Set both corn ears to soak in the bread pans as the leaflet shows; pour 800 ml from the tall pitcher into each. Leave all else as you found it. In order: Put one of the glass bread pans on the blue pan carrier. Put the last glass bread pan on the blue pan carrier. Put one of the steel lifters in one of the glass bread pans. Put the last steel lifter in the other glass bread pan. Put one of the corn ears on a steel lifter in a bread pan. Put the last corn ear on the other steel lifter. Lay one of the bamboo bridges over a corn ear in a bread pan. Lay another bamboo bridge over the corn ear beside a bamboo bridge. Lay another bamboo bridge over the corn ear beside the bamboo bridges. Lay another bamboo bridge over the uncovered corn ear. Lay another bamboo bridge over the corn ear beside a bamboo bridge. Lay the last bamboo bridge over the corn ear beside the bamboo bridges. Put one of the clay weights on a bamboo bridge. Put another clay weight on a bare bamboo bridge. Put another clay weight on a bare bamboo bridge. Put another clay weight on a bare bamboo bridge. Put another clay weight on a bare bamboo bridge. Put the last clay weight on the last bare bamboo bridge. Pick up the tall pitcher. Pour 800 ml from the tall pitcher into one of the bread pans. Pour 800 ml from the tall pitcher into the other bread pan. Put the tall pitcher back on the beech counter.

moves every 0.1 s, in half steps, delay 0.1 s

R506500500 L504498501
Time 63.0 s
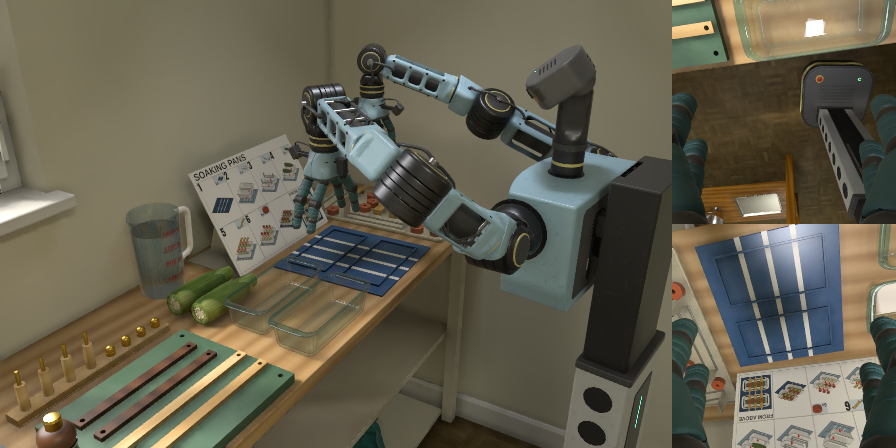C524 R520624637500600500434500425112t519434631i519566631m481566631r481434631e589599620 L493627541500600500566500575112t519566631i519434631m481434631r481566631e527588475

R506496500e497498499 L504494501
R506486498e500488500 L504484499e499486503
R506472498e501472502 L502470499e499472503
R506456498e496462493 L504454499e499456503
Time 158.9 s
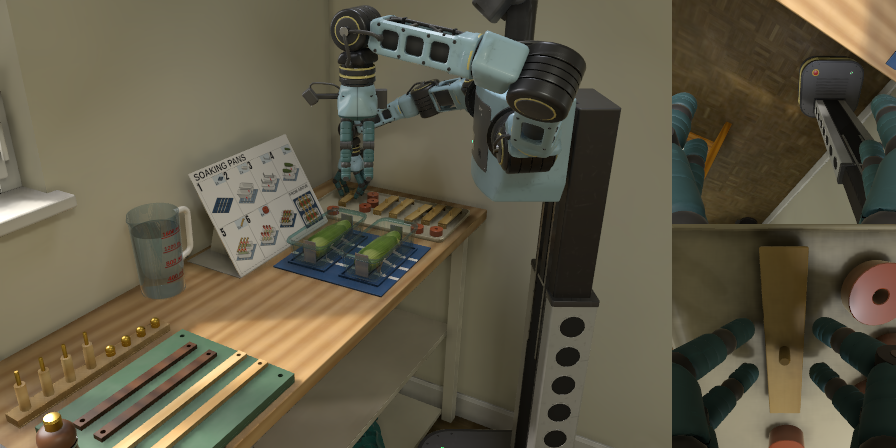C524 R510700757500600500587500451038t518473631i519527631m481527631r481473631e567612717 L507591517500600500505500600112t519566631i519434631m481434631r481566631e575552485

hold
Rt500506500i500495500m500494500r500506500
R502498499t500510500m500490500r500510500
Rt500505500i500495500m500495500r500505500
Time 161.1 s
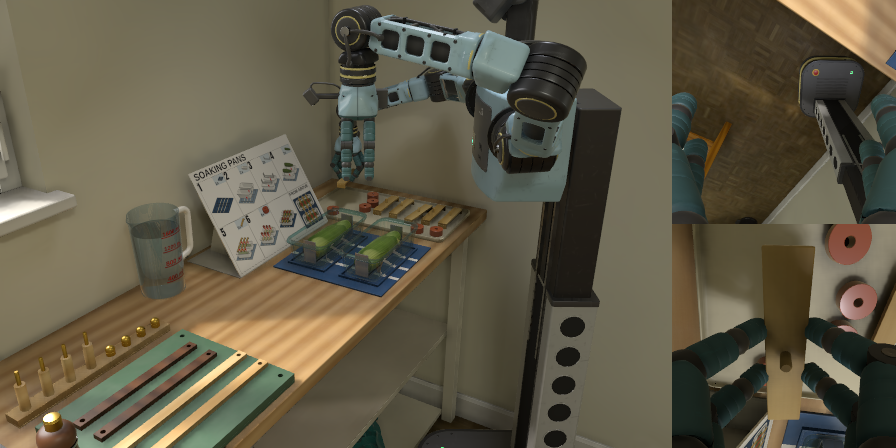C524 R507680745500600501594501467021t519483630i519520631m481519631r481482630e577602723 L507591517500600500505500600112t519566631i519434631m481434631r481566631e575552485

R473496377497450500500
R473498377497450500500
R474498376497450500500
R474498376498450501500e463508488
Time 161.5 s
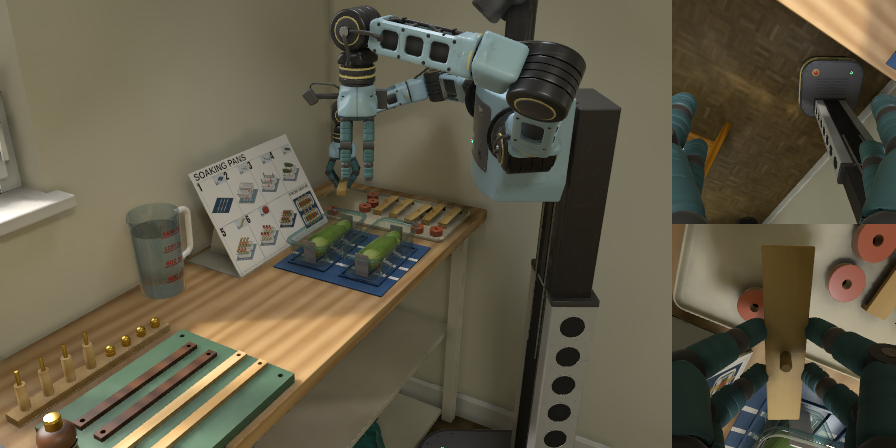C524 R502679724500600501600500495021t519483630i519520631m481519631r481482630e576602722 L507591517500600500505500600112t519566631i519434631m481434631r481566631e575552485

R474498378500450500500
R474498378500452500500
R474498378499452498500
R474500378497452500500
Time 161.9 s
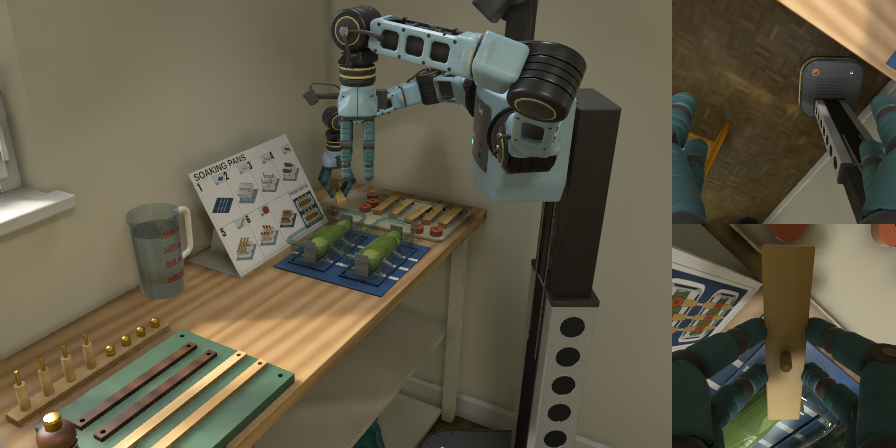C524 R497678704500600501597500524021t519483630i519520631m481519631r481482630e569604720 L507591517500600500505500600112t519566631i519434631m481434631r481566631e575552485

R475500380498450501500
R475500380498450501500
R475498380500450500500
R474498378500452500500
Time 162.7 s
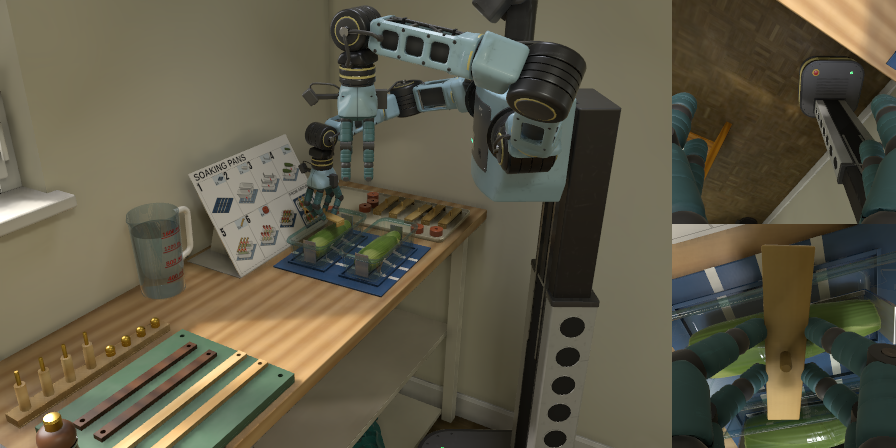C524 R488679663500600500568499573021t519483630i519520631m481519631r481482630e549610707 L507591517500600500505500600112t519566631i519434631m481434631r481566631e575552485

R486506423500468500500
R492504453
hold
R501500494498498501500
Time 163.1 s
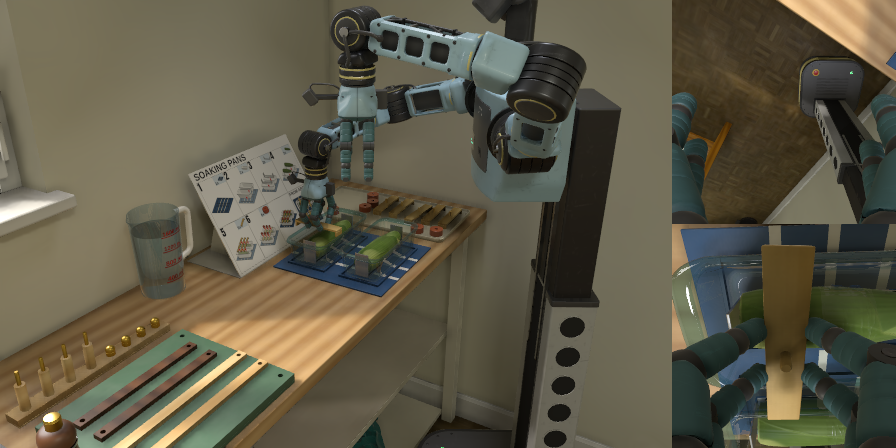C524 R484679649501600501552499585021t519483630i519520631m481519631r481482630e541611698 L507591516500600500505500600112t519566631i519434631m481434631r481566631e575552485

hold
hold
hold
Rt499520491i501465481m501465480
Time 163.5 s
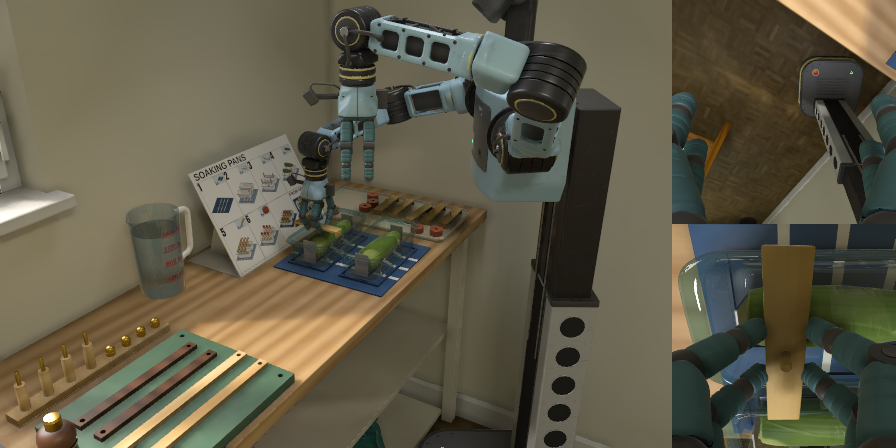C524 R484680648500600500551500586021t519483630i519520631m481519631r481482630e541611698 L507591517500600500505500600112t519566631i519434631m481434631r481566631e575552485

hold
R502500503
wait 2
R502498503
Rt500521491i501465480m501464479r501533482
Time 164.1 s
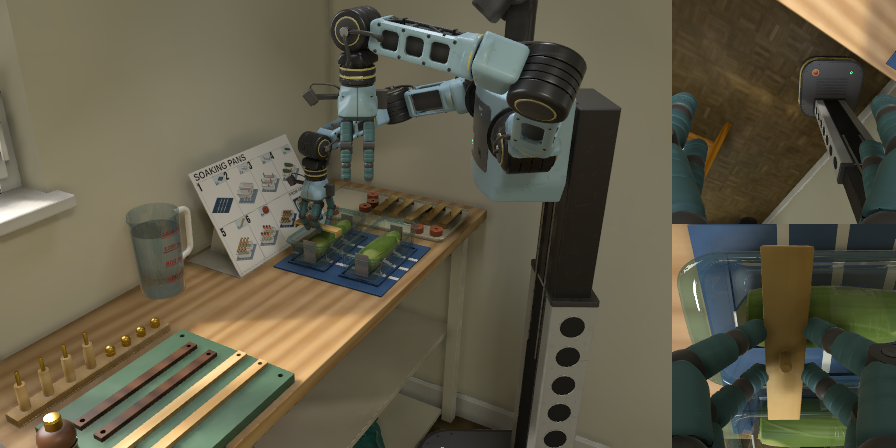C524 R484680648500600500551500586021t518483630i519520631m481519631r481482630e541611698 L507591517500600500505500600112t519566631i519434631m481434631r481566631e575552485

hold
hold
R500510500500496500500
R498522501500494500500
R500530500
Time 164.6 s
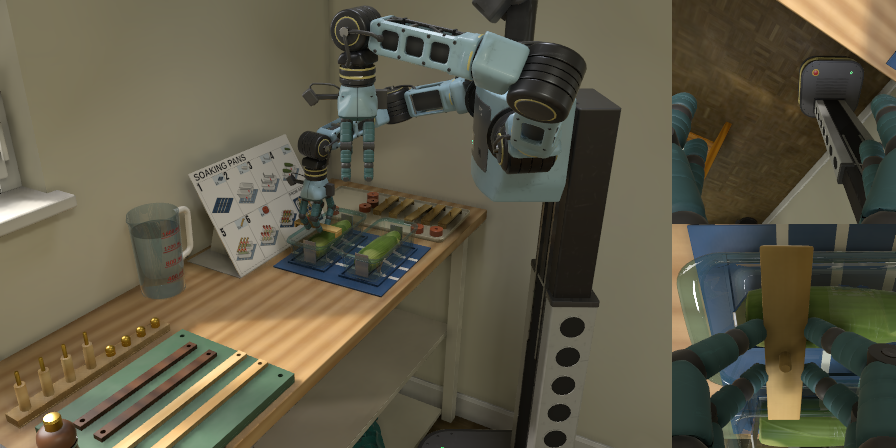C524 R484680648500600500551500586021t518482630i519520631m481519631r481482630e541612698 L507591517500600500505500600112t519566631i519434631m481434631r481566631e575552485

R500530500
R503522500
hold
hold
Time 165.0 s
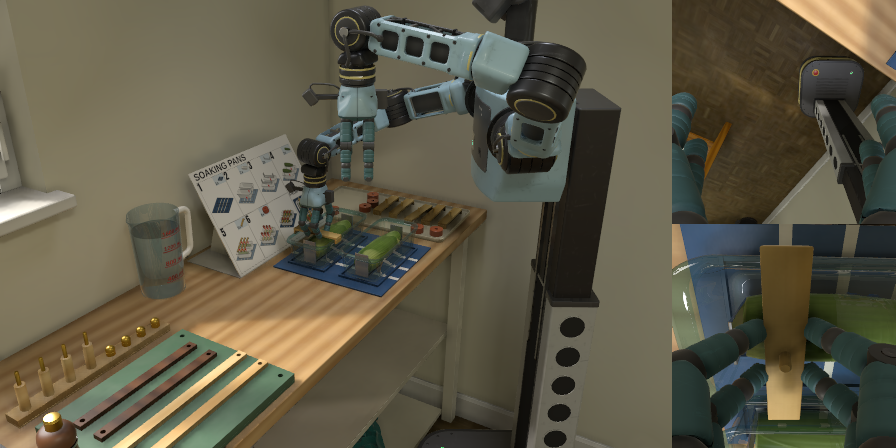C524 R484685648500600500549500587021t518482630i519520631m481519631r481482630e541613696 L507591516500600500505500600112t519566631i519434631m481434631r481566631e575552485

hold
Rt500516493i500473487m500472486r500526488
Rt500506498i500490497m500490497r500509497
Rt500499500i500501500m500501500r500499500
Rt500497500i500503500m500503500r500497500
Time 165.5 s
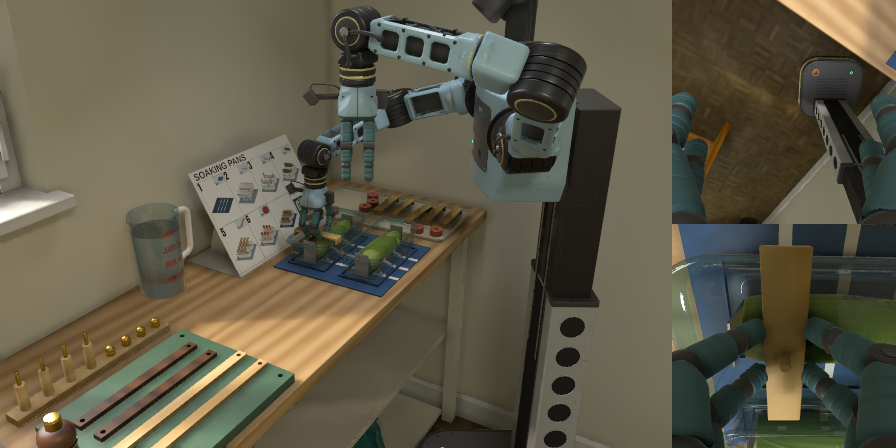C524 R484685648500600500549500587022t518482630i519520631m481519631r481481630e541614696 L507591516500600500505500600112t519566631i519434631m481434631r481566631e575552485

Rt500496500i500505500m500505500r500496500
R501500502t500493500i500506500m500506500r500494500
Ri500504500
hold
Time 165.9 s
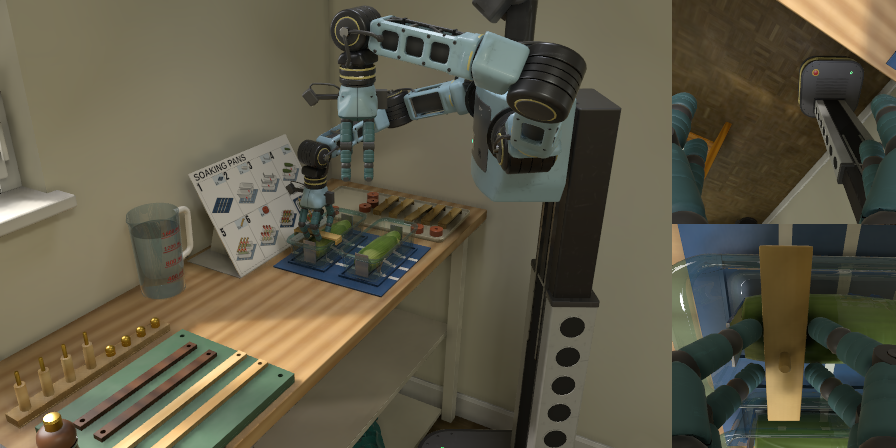C524 R484685648500600500549500587032t518477630i519525631m481524631r481477631e541614696 L507591516500600500505500600112t519566631i519434631m481434631r481566631e575552485

R503496500
R503478500
R505460504500502500500
R521454514500510500500
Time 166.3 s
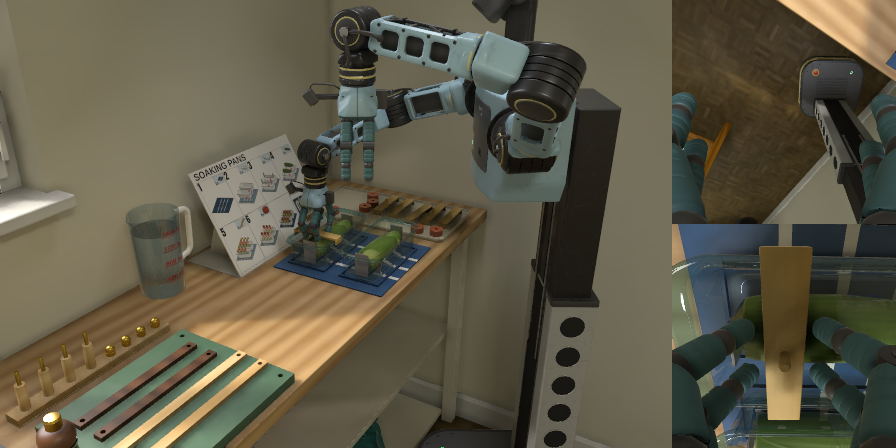C524 R484685648500600500549500587038t518473630i519527631m481527631r481473631e541613697 L507591516500600500505500600112t519566631i519434631m481434631r481566631e575552485

R538458529500520500500t500500501
R552470548500530500500
R556482563500538500500
R548492579500542500500
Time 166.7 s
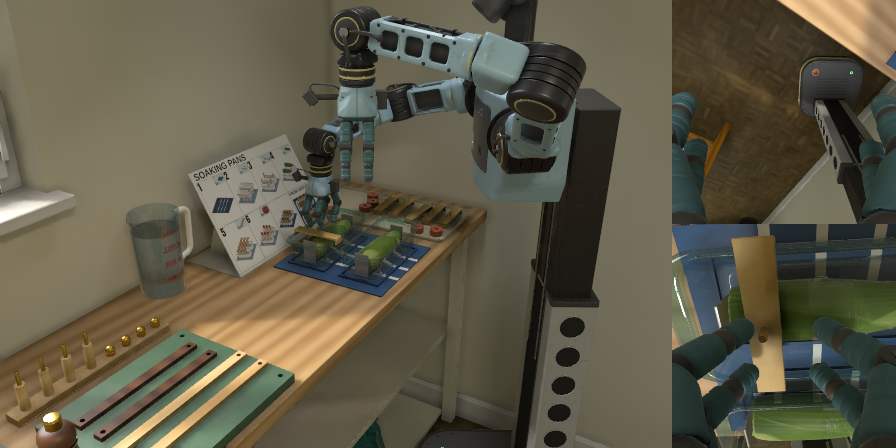C524 R488678652500600500557500582038t518473631i519527631m481527631r481473631e545610703 L507591516500600500505500600112t519566631i519434631m481434631r481566631e575552485

R534496590500542500500t500501500i500499500m500499500r500501500
R516496602500542500500r500500501
R502496610499542498500r500501500
R487496614499540498500t500505499i500494499m500494499r500506499
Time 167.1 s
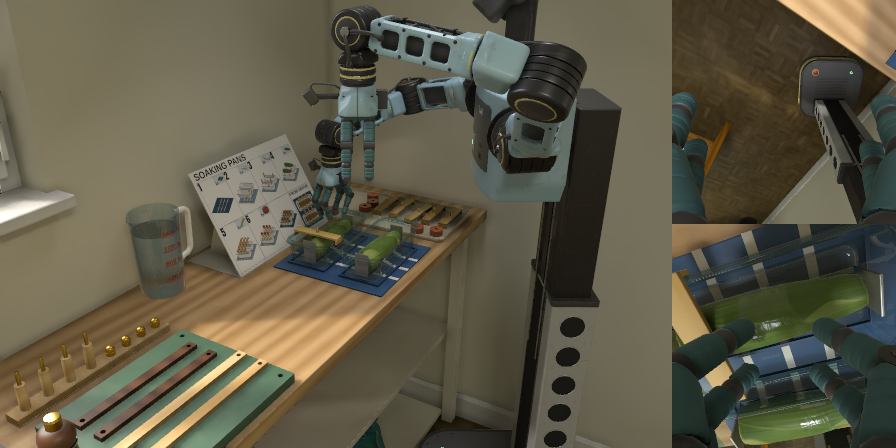C524 R495677666499600500575501566037t518473631i519527631m481527631r481473631e555608712 L507591517500600500505500600112t519566631i519434631m481434631r481566631e575552485

R476496612502538499500t500501500i500499500m500499500r500501500
R473496596502530499500t500504499i500495499m500494499r500506499
R476496574501522502500t500499500i500501500m500501500r500499500
R487498545501514502500
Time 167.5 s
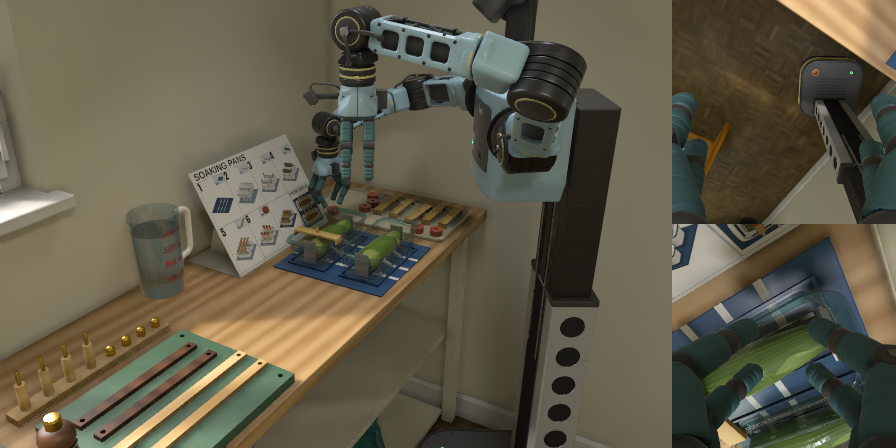C524 R491676685500600500588500548031t518476631i519524630m481524631r481476631e560607715 L507591517500600500505500600112t519566631i519434631m481434631r481566631e575552485

Ri500502501r500497501
hold
hold
R502498499
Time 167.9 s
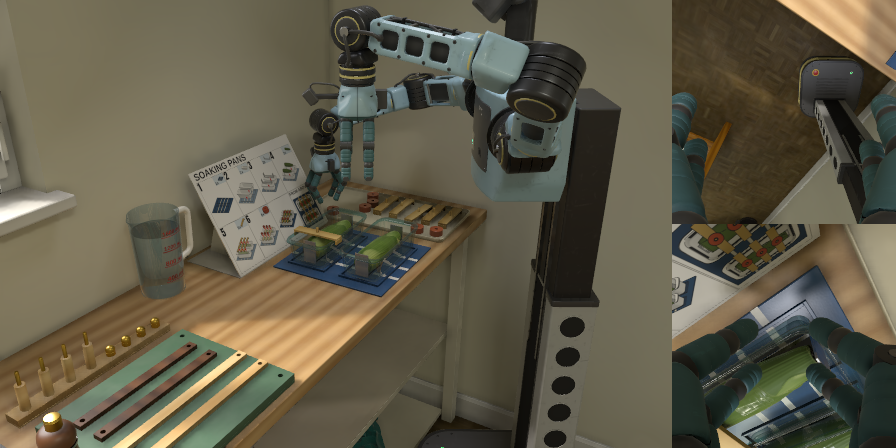C524 R489676690500600500591500542033t518475631i519525631m481524631r481475631e561606716 L507591517500600500505500600112t519566631i519434631m481434631r481566631e575552485

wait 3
R502498499
hold
hold
R502498499 B500502496
B501509483
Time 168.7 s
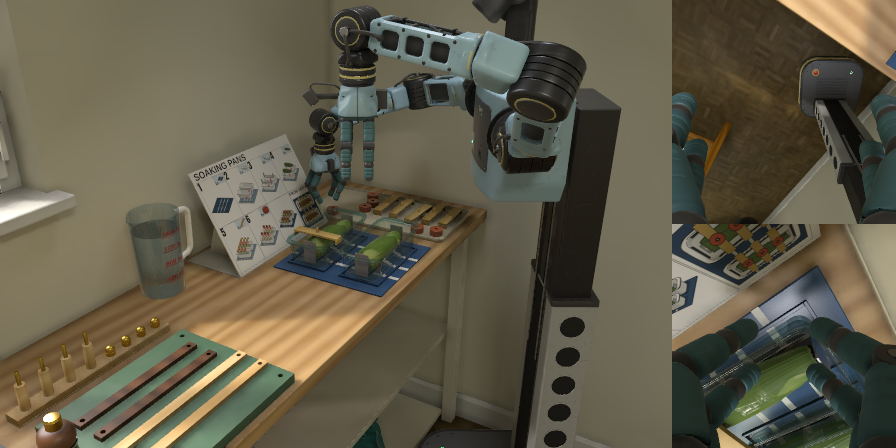C524 R489676690500600500591500542033t518475631i519525631m481524631r481475631e560606716 L507591517500600500505500600112t519566631i519434631m481434631r481566631e575552485

B503518466
B505526451
B506532441
B507535436
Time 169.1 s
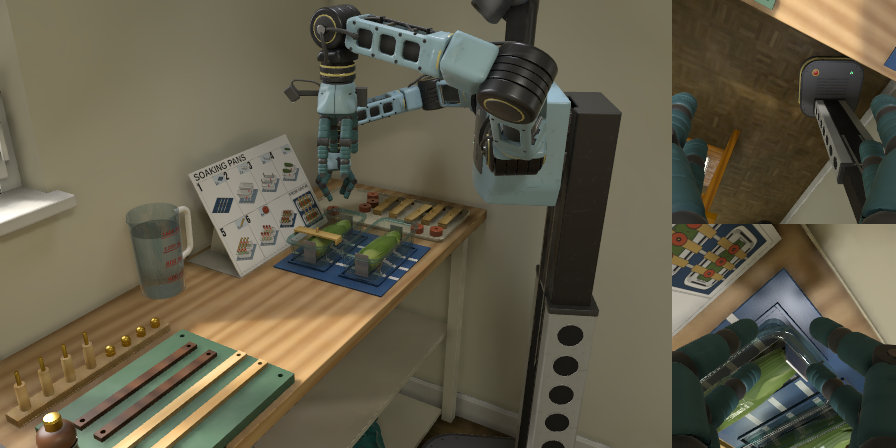C524 R499676695500600500595500531033t518475631i519525631m481524631r481475631e570606713 L497591521500600500517500599112t519566631i519434631m481434631r481566631e563552481

B507534436
B506531441
B505525452
B503517467
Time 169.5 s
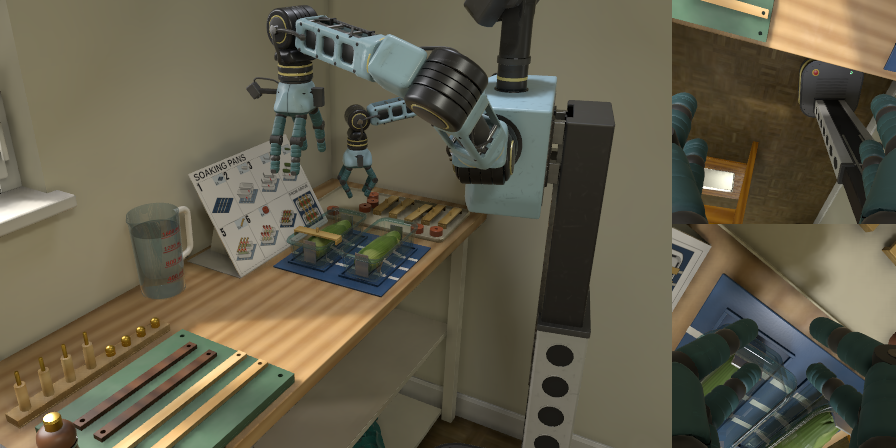C524 R514676699500600500599500513033t518475631i519525631m481525631r481475631e589606703 L480591527500600500535500594112t519566631i519434631m481434631r481566631e538552478

B501508485
hold
hold
hold
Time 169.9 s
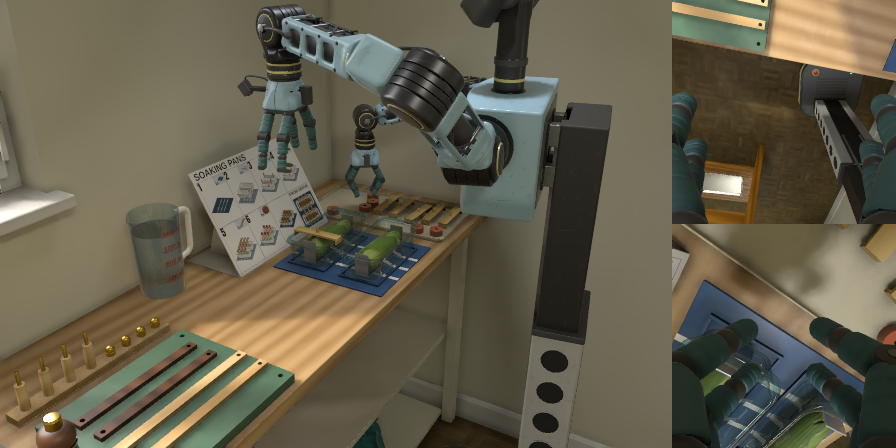C524 R518676700500600500600500509033t518475631i519525631m481525631r481475631e594606699 L476591530500600500539500592112t519566631i519434631m481434631r481566631e530552477

hold
hold
hold
hold
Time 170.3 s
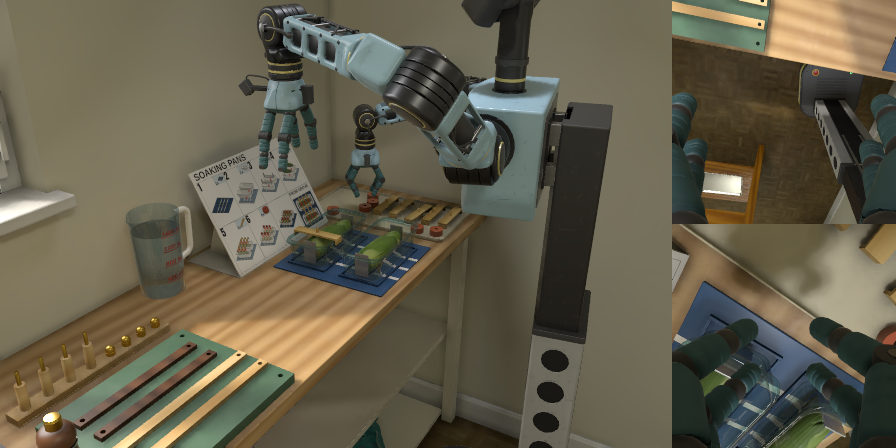C524 R518676700500600500600500509033t518475631i519525631m481525631r481475631e594606700 L476591530500600500539500592112t519566631i519434631m481434631r481566631e530552477

hold
R512504515500508500500
R520512532500516500500
R531520555500526500500
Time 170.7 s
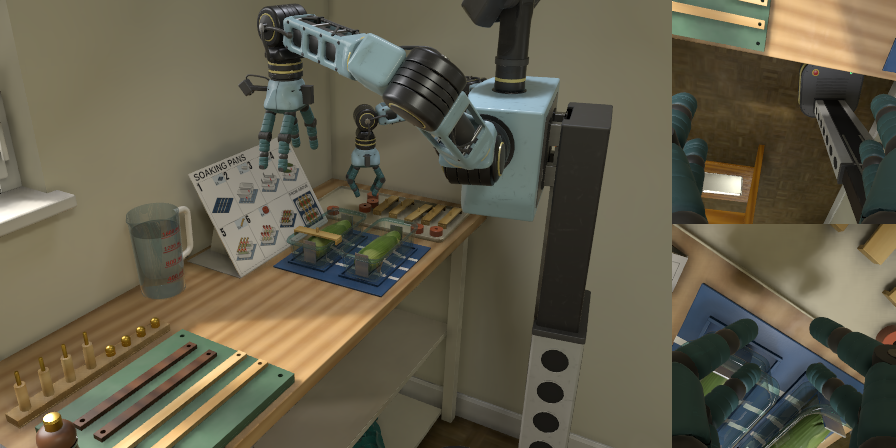C524 R519676701500600500600500507033t518475631i519525631m481525631r481475631e594606700 L477591530500600500539500592112t519566631i519434631m481434631r481566631e530552477

R539526572500534500500
R548530585500540500500
R548532588500542500500
R550532589500542500500
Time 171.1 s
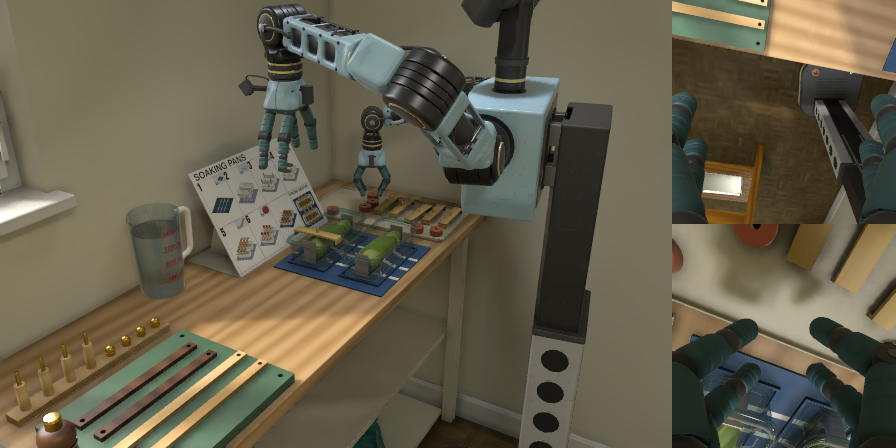C524 R525681713500600500599500487033t518475631i519525631m481525631r481474631e598606700 L477591530500600500539500592112t519566631i519434631m481434631r481566631e530552477

R550534589502542501500
R550532589502542501500
R548532585503542499500
R541526573503536499500
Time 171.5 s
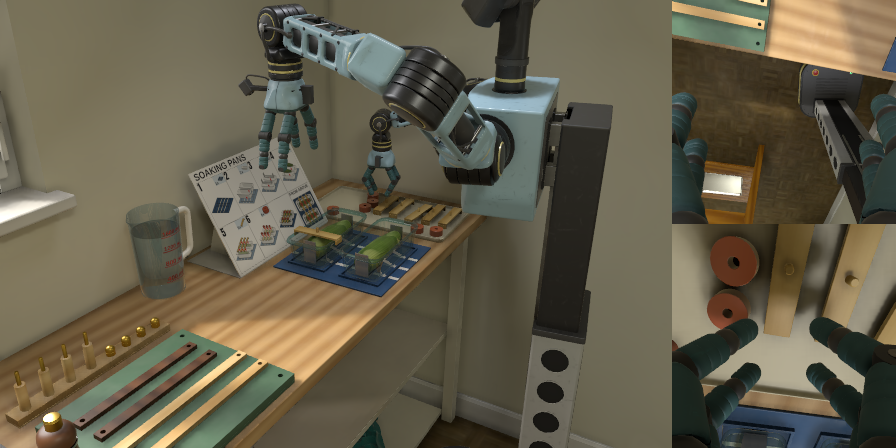C524 R533687728500600499593500463033t518475631i519525631m481525631r481474631e601607700 L477591530500600500539500592112t519566631i519434631m481434631r481566631e530552477

R532520554500528500500
R520510532
hold
R505500503503502499500
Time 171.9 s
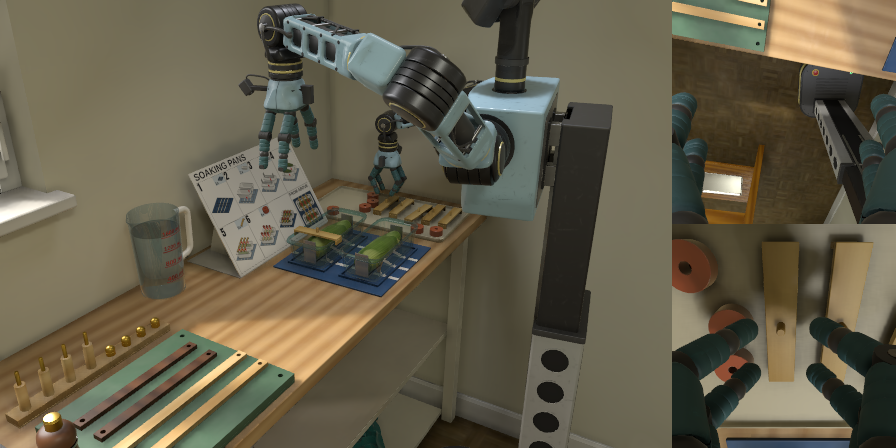C524 R538690737500600499586500450033t518475631i519525631m481525631r481474631e600609700 L477591531500600500539500592112t519566631i519434631m481434631r481566631e530552477

hold
hold
R501498498
R498506499t500502500i500495499m500497500r500505499
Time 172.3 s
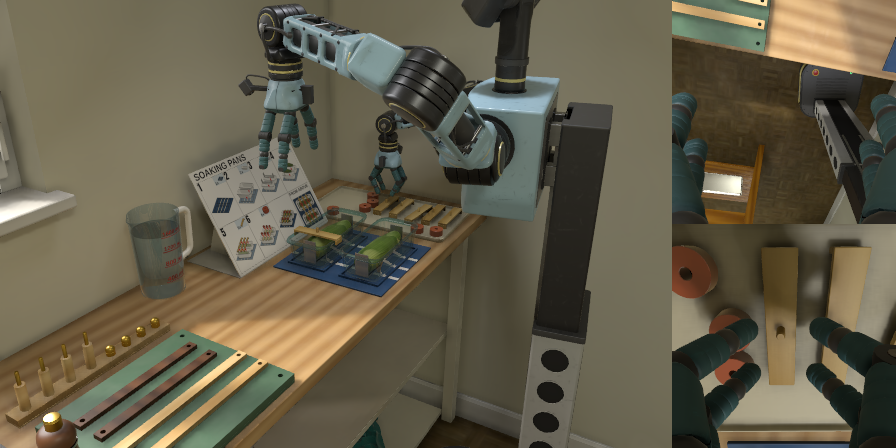C524 R539690738500600500586500449033t518475631i519525631m481525631r481474631e600609700 L477591530500600500539500592112t519566631i519434631m481434631r481566631e530552477

R497522498t500511497i500482494m500483495r500519494
R497534498t500504500i500496500m500496501r500505500
R498536499t500504499i500494499m500495499r500506499
R498532499t500510497i500486495m500487495r500513495
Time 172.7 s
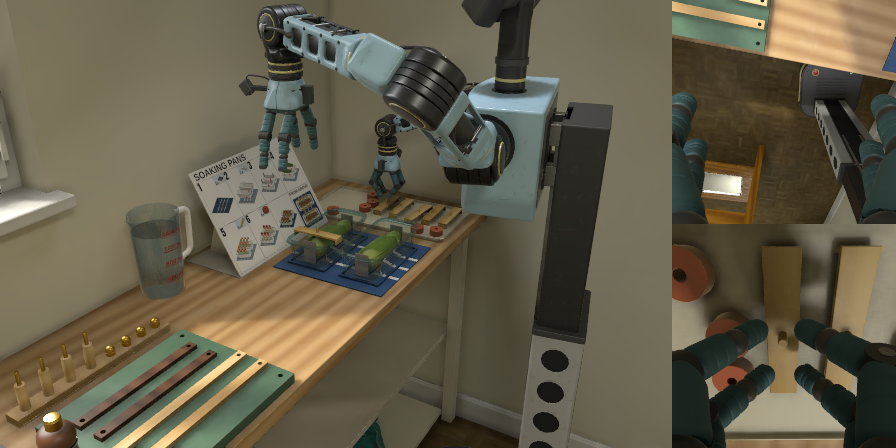C524 R538694738500600500586500449018t518482630i519516629m481516629r481485629e598610699 L477591530500600500539500592112t519566631i519434631m481434631r481566631e530552477

R500528500t500499501i500504501m500503501r500496501
R504522498
R506512494i500511504
R509504494
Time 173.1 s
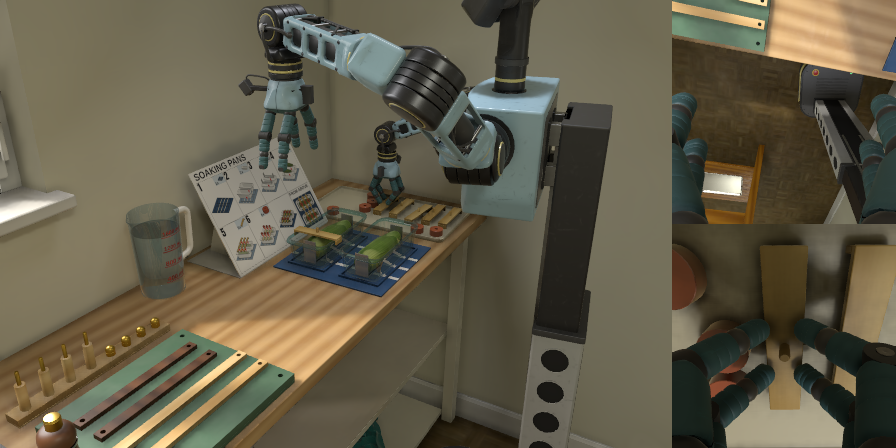C524 R538699738500600500586500449018t518482630i519517630m481517630r481483630e596613698 L477591530500600500539500592112t519566631i519434631m481434631r481566631e530552477

R512500493
Rt500493500i500506500m500506500r500492501
R504496498t501492500r500491501
Rm500505500r500492501
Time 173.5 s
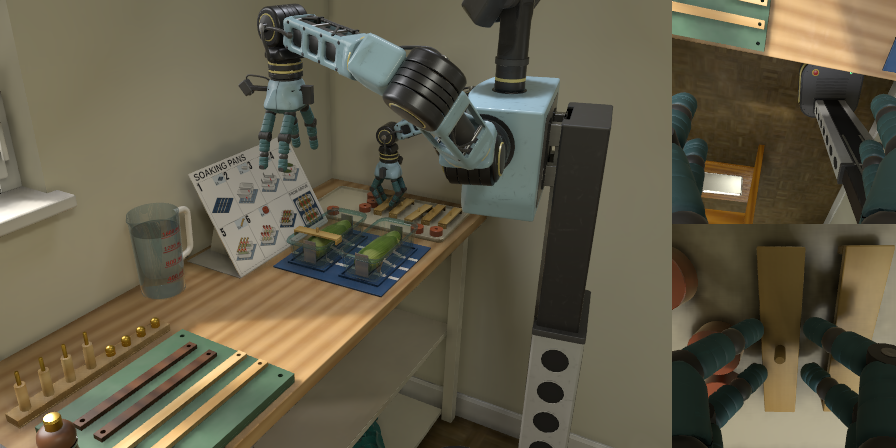C524 R539699737500600500586500449029t518477631i519522631m481521631r481478631e598613698 L477591530500600500539500592112t519566631i519434631m481434631r481566631e530552477

Rt500499500r500497500
Rr500501500
Rt500502500
Rt500501500
hold
R501500498
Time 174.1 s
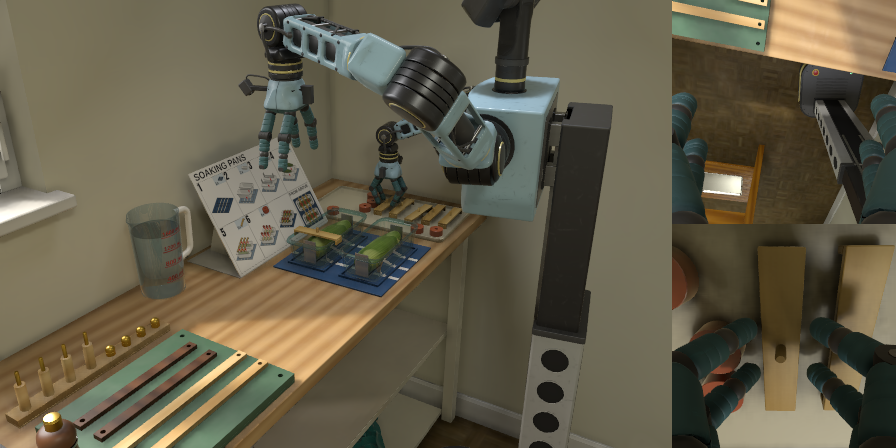C524 R539699737500600500586500449034t519475631i519525631m481525631r481474631e598613698 L477591530500600500539500592112t519566631i519434631m481434631r481566631e530552477

R500508500500502500500
R500514500500504500500t500505500i500495500m500496500r500505500
R500512500
Rt500505500m500496500r500505500
R501502498t500505500i500495500m500496500r500505500
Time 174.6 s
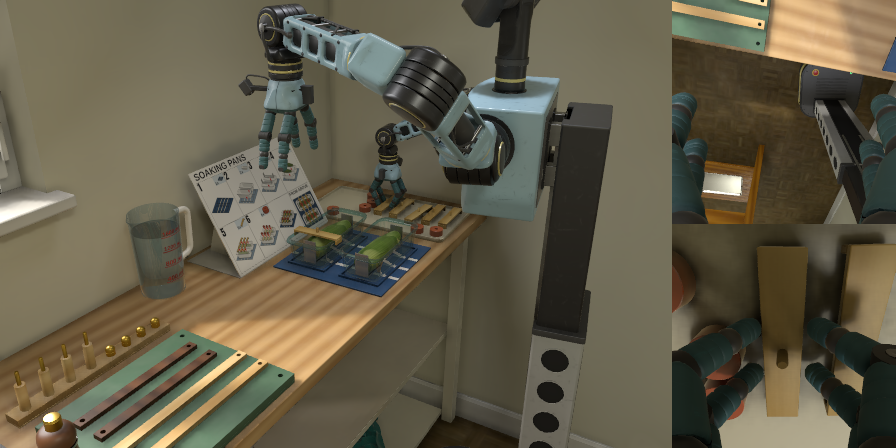C524 R539701737500600500586500448028t519478631i519522631m481523631r481478631e596614698 L477591530500600500539500592112t519566631i519434631m481434631r481566631e530552477

Rt500499500i500501500m500496500r500501500
Rt500504499i500492498m500493499r500508498
Rt500515494i500477490m500478491r500523490
Rt500525489i500464481m500466482r500536480
Rt500525488i500463479m500464479r500538478
Ri500464480m500465480r500536479
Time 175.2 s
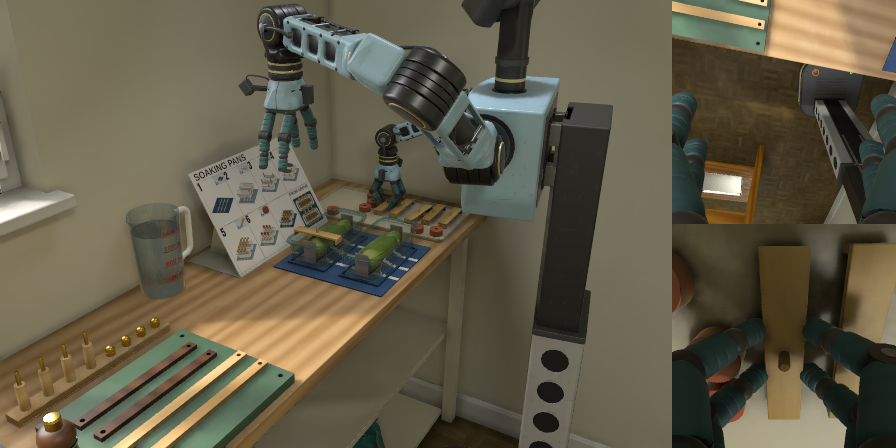C524 R538701737500600500585500448021t519482630i519519631m481519631r481481631e596614698 L477591530500600500539500592112t519566631i519434631m481434631r481566631e530552477

Rt500523489r500535480
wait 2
R501472498
R501444498
R501408498
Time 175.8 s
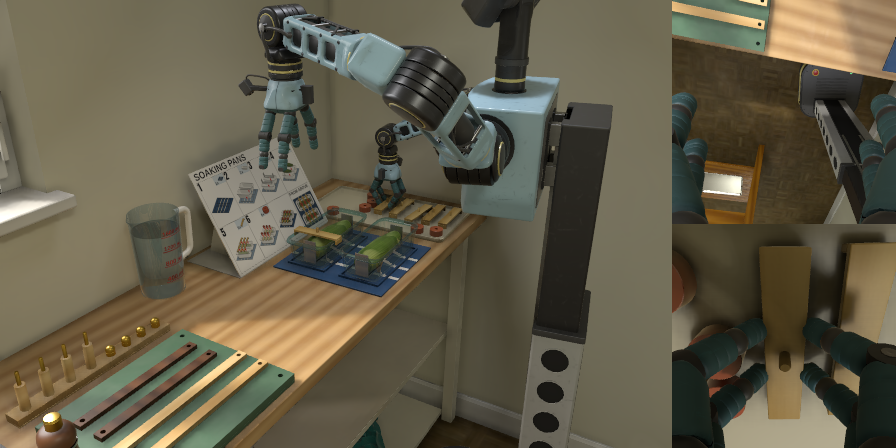C524 R538699737500600500585500448021t519482630i519519631m481519631r481481631e597613698 L477591531500600500539500592112t519566631i519434631m481434631r481566631e530552477

R496386491499496502500
R486386470500484500500
R471400448500470500500
R460428432498460499500
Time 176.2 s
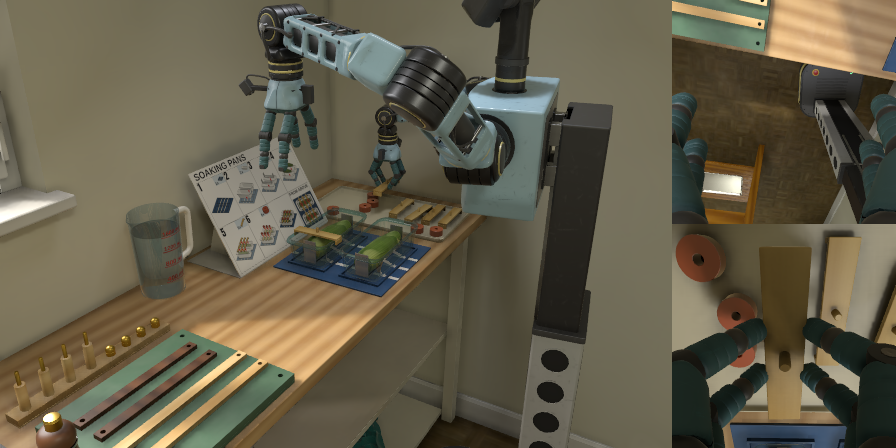C524 R537682735499600501588501452021t519482630i519519631m481519631r481481631e602607700 L477591531500600500539500592112t519566631i519434631m481434631r481566631e530552477

R454452423498454499500
R452474419498452499500
R451484417500452500500e472500499
R451492417500452500500e471498498
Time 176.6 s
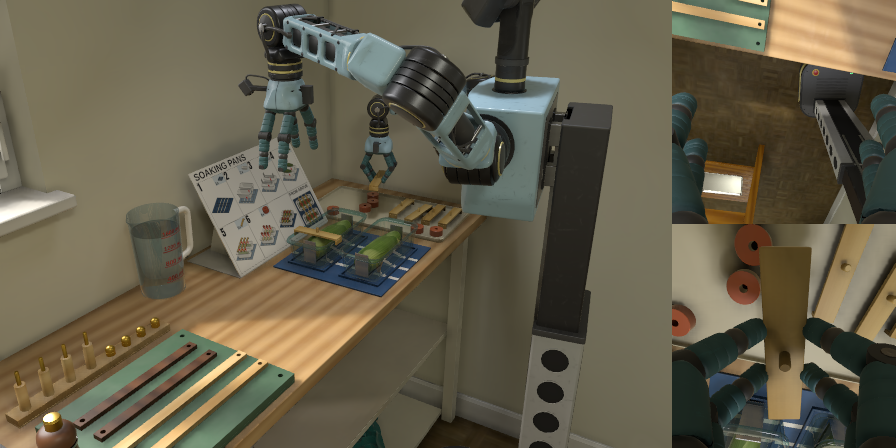C524 R529674722500600500597500476021t519482630i519519631m481519631r481481631e602604701 L476591530500600500539500592112t519566631i519434631m481434631r481566631e530552477

R453496418500452500500
R453498418497452501500
R453498418497452501500
R452498419500452500500
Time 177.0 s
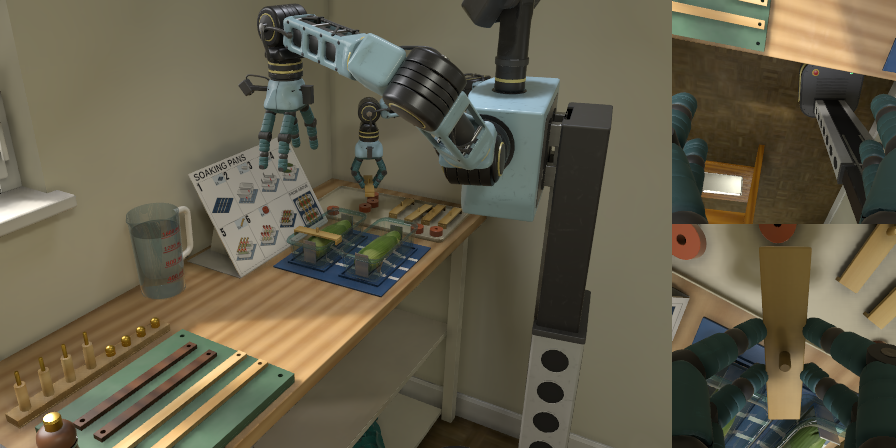C524 R521673709500600500600500504021t519482630i519519631m481519631r481481631e597605700 L477591530500600500539500592112t519566631i519434631m481434631r481566631e530552477

R452498419500452500500
R450498418499452502500
R453498418499452502500
R453498418499452502500
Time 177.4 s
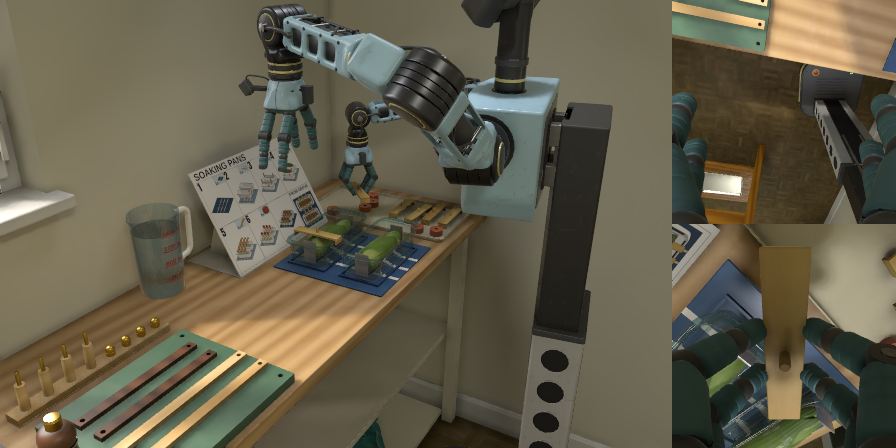C524 R512673695500600500595500532021t519482630i519519631m481519631r481481631e589606698 L477591530500600500539500592112t519566631i519434631m481434631r481566631e530552477

R453498418500452500500
R453498418500452500500
R452498419499452502500
R452500419499452502500
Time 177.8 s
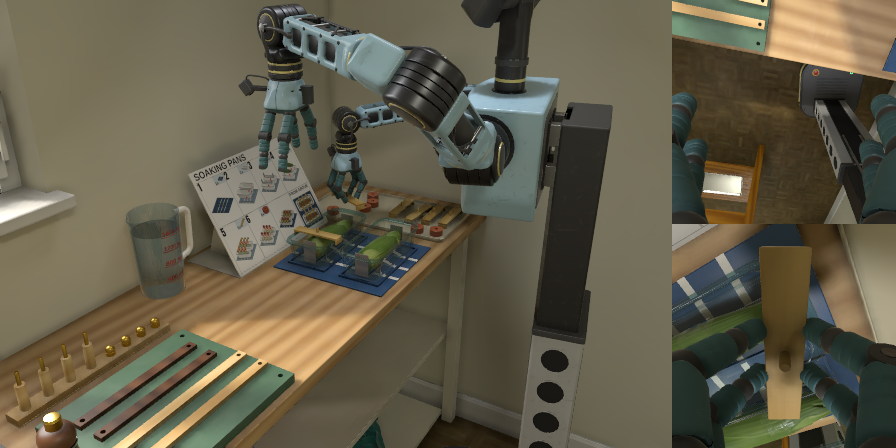C524 R504673682500600500582500557021t519482630i519519631m481519631r481481631e580608695 L477591530500600500539500592112t519566631i519434631m481434631r481566631e530552477

R452502419499452502500
R454506419500452500500i500464479m500464479
R456510424500454500500
R465524440499464502500
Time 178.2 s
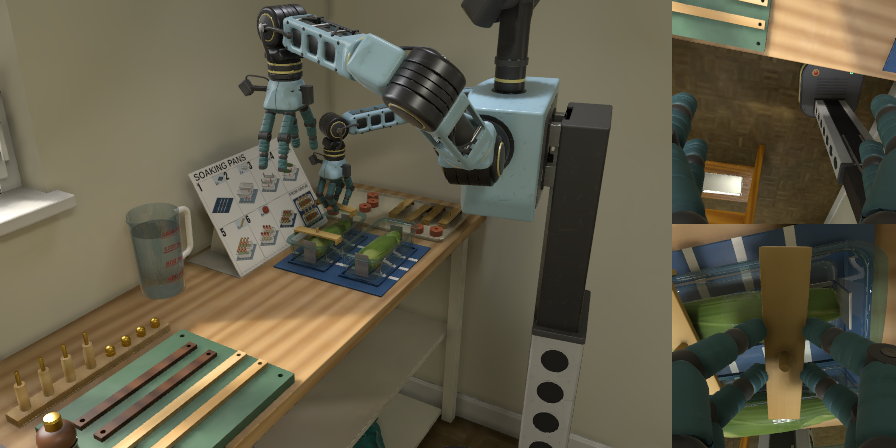C524 R495674668500600500563500578021t519482630i519519631m481519631r481481631e570610690 L477591530500600500539500592112t519566631i519434631m481434631r481566631e530552477

R478534460499476502500
R491530480
hold
R501504498
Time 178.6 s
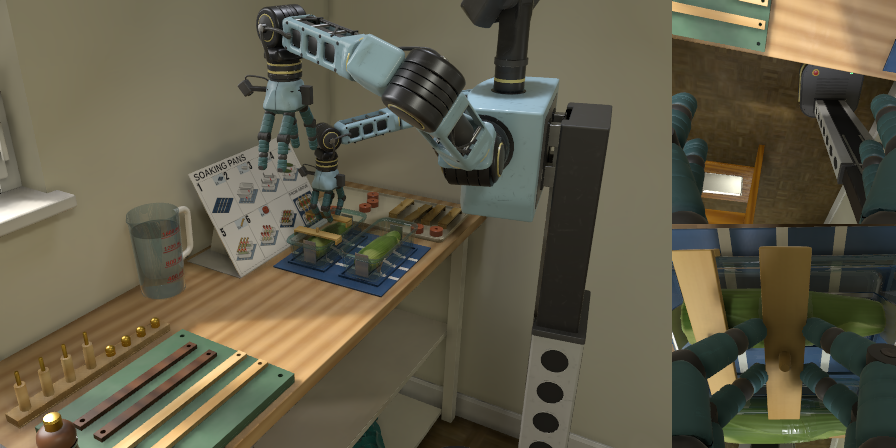C524 R491679661500600499551500586021t519482630i519519631m481519631r481481631e564612685 L476591530500600500539500592112t519566631i519434631m481434631r481566631e530552477

hold
hold
R503498499502500501500
hold
hold
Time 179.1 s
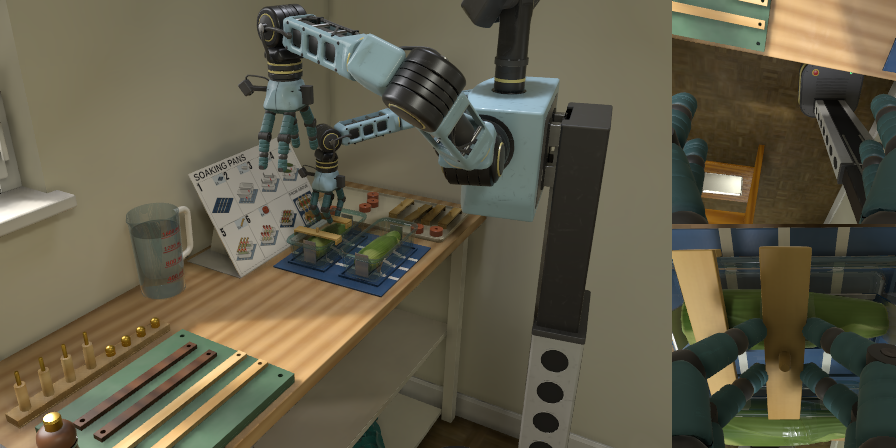C524 R491679661500600499551501586021t519482630i519519631m481519631r481481631e564612685 L476591530500600500539500592112t519566631i519434631m481434631r481566631e530552477

hold
hold
hold
R503500502
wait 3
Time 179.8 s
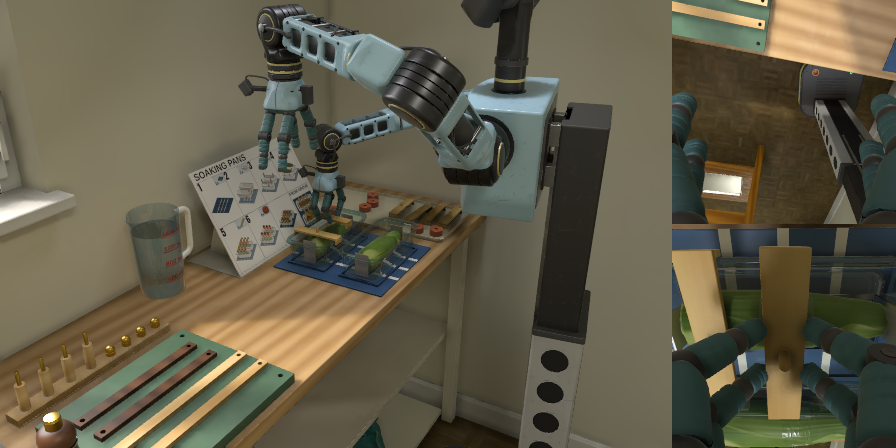C524 R491679661499600500551500586021t519482630i519519631m481519631r481481631e564612685 L476591530500600500539500592112t519566631i519434631m481434631r481566631e530552477

R503510499498498499500
R504522498498496499500
R504532498
R503532499
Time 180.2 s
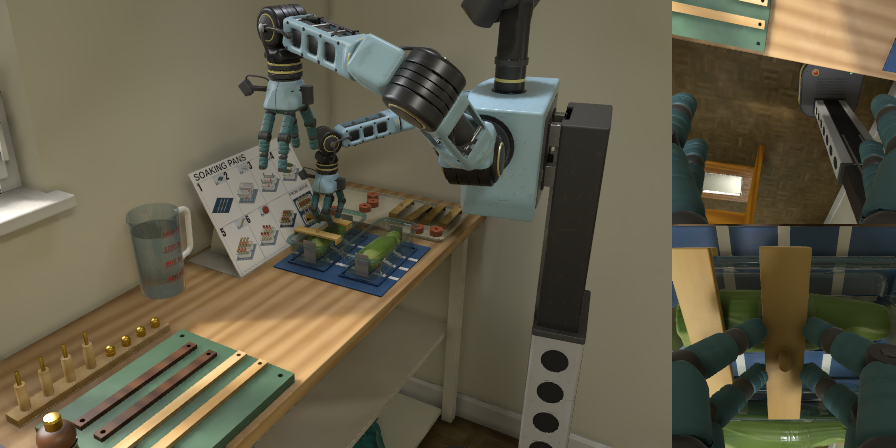C524 R491681661500600499550501587021t519482630i519519631m481519631r481481631e564613684 L476591530500600500539500592112t519566631i519434631m481434631r481566631e530552477

R503522499
hold
hold
Rt500522490m500464478
